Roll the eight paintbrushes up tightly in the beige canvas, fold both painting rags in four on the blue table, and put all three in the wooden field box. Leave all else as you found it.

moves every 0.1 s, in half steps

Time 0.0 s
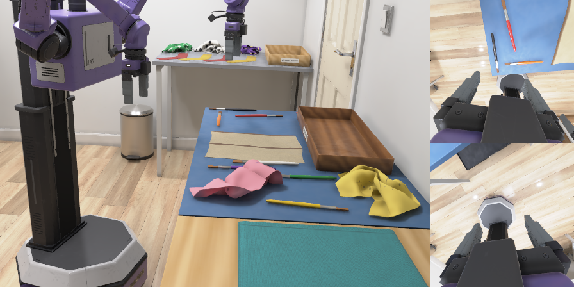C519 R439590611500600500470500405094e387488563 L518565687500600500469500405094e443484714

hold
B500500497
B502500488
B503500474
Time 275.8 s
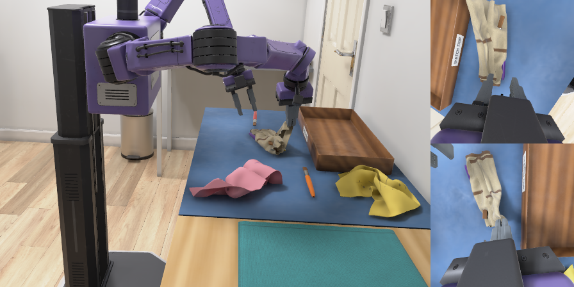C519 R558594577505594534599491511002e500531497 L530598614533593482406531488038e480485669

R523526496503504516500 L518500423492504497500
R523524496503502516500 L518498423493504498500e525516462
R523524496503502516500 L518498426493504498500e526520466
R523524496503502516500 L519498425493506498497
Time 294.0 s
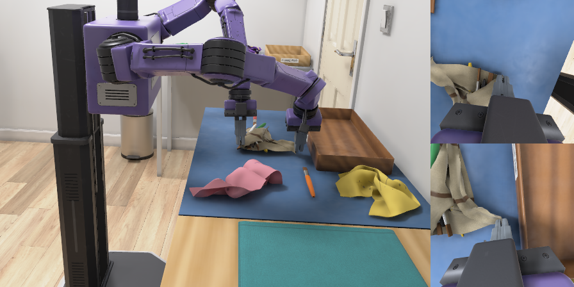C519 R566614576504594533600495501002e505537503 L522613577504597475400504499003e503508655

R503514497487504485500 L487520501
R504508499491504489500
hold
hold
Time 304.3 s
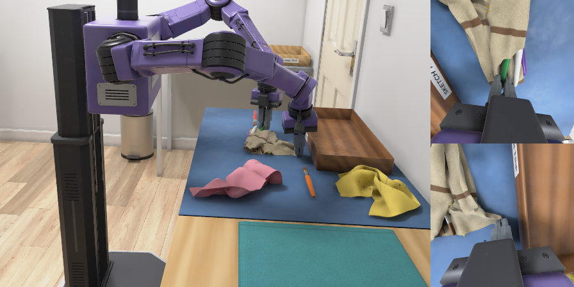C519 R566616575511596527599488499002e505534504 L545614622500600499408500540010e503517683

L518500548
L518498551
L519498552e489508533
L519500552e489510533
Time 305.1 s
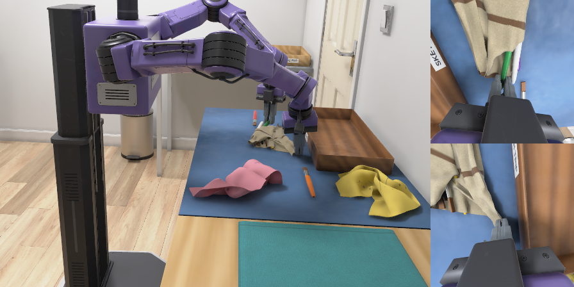C519 R566616575511596527599488499002e505534504 L551614640500600499408500540010e499519693

L519500552e488510526
L519500552e490510525
L519500552503500500497e488508523
L519500552
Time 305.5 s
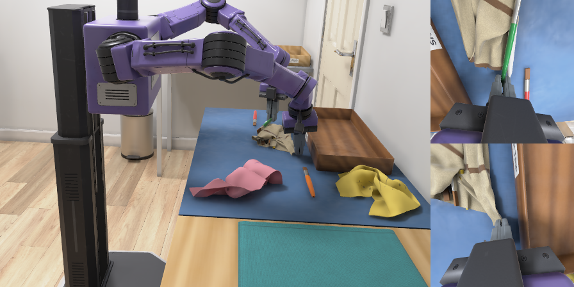C519 R566616575511596527599488499002e505534504 L554613647500600499408500540008e497521698

L519502552
L518500548500500500500
L516500542
L512500532
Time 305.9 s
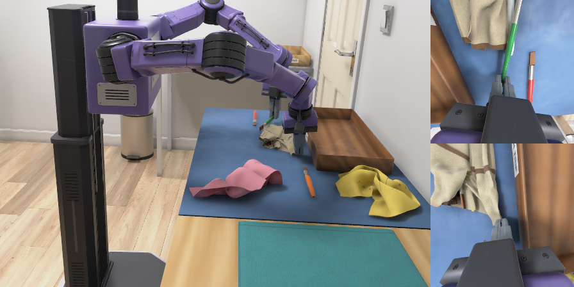C519 R566616575511596527599488499002e505534504 L557614656500600500408500540007e496522701

L507500520
L505500512
hold
hold
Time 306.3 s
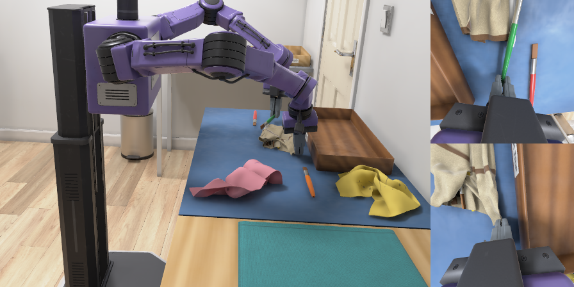C519 R566616575511596527599488499002e505534504 L559614660500600500408500540007e495523702

hold
hold
L499498498
L498498501
L500498518
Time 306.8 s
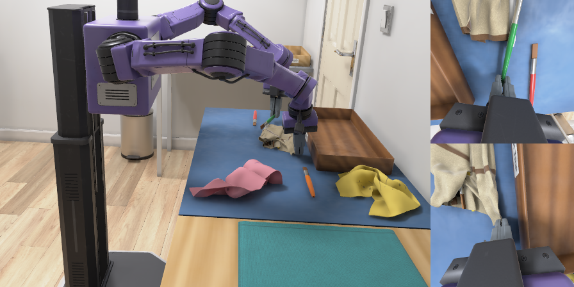C519 R566616575511596527599488499002e505534504 L559614660500600500408500540007e495523702

L502496538500498500500
L503498564500490500500
L500500579500478500500e472510538
L497504590500468500500
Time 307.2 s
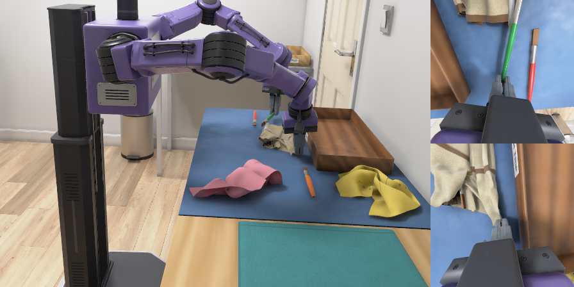C519 R566616575511596527599488499002e505534504 L559613668500600500406500535007e492523706

L495508592500464500500
L493514586500462500500
L492520576500464500500
L493524559501470502500
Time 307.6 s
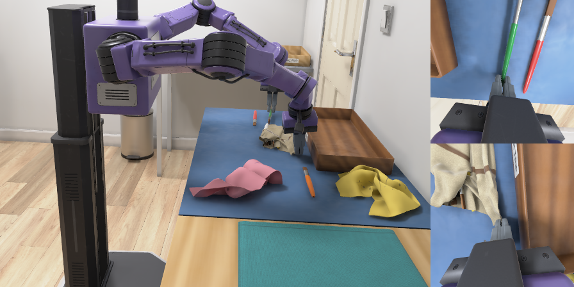C519 R566616575511596527599488499002e505534504 L558615683500600499401500514007e487525712

L496522541501478502500
L498516523
L501508510
hold
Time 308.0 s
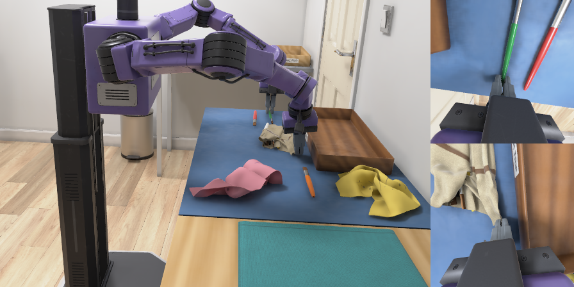C519 R566616575511596527599488499002e505534504 L557618688500600500400500505007e486526713

hold
hold
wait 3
L500502500500500500517
hold
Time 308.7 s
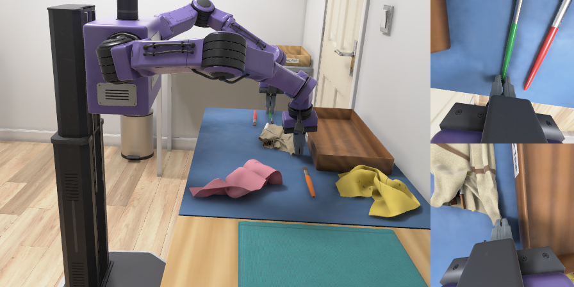C519 R566616575511596527599488499002e505534504 L557619689500600500400500505019e486526713

L500500500
hold
L499490496
L498478491499502498500
